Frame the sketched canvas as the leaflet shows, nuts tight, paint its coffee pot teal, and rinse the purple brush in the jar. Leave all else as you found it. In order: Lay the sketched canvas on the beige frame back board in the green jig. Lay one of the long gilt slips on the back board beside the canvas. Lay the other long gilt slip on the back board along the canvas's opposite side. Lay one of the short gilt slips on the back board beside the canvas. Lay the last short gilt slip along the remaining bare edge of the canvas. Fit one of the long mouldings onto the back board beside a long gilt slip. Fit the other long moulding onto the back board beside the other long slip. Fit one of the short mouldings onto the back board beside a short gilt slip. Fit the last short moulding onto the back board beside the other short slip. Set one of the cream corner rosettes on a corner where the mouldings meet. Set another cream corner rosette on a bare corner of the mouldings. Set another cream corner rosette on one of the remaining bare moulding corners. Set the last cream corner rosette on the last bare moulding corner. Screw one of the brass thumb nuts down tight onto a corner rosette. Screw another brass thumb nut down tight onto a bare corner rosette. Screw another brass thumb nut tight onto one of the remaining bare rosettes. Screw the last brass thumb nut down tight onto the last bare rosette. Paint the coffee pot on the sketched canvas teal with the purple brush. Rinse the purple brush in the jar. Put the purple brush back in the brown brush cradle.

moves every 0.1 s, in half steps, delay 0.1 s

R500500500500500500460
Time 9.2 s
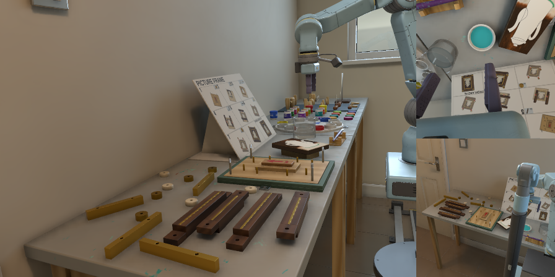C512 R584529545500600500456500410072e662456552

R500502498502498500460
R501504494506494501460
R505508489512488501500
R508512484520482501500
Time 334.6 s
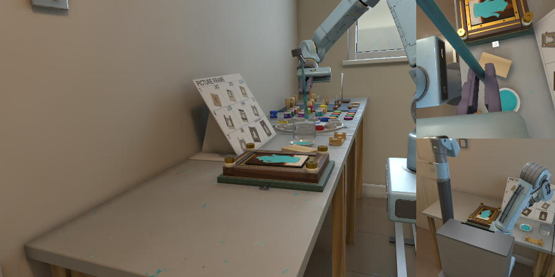C512 R575528533466563430410500544009e643447526

R520500600
R520500602
R522502602e513540563
R521502596e513542561
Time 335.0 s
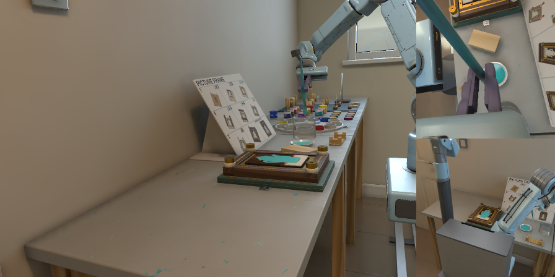C512 R581528556466564431410500544009e645454539

R519504589e509542554
R512506565e504532540
R509506546502500500500
R505502522
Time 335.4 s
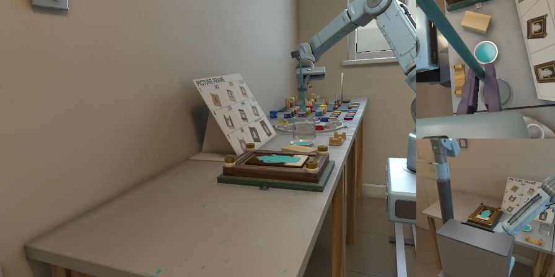C512 R585529575466564431410500544009e647463551

hold
hold
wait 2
R498500500
hold
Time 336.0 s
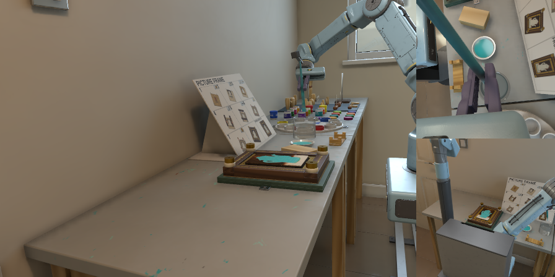C512 R585529578466564431410500544009e647464552

hold
hold
R500508500
R502520500
R501536502
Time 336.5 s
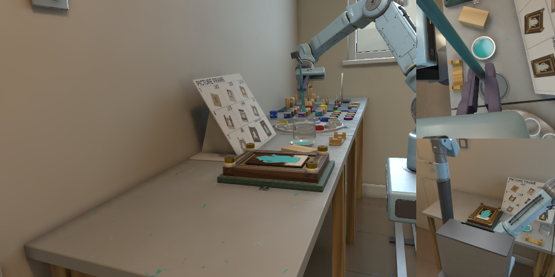C512 R585530578466565431410500544009e647464552

R500548506
R502554507
R504552507
R503540505
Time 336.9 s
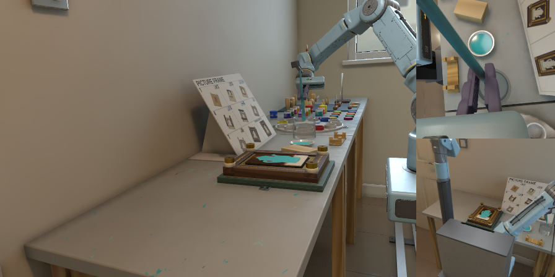C512 R586539578466564431410500544009e646468556

R499528504
R493522504
R486522505
R485514492
